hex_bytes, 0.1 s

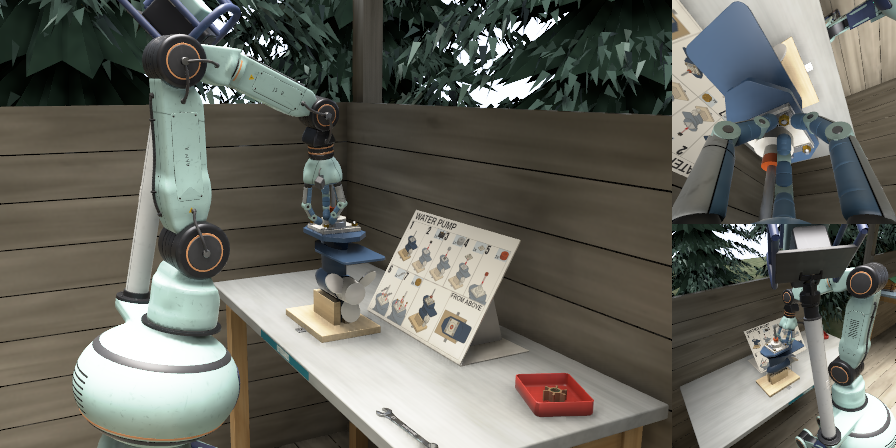R -25 304 1607, 6 98 17, -84 -4 54, 19, tips 0 -17 147, 15 9 147, -15 9 146. Base. Camera 1313, 0 20 98, 100 0 0

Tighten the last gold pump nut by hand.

8017FD8397FC8495AADEC800800800800800800800800800800800800
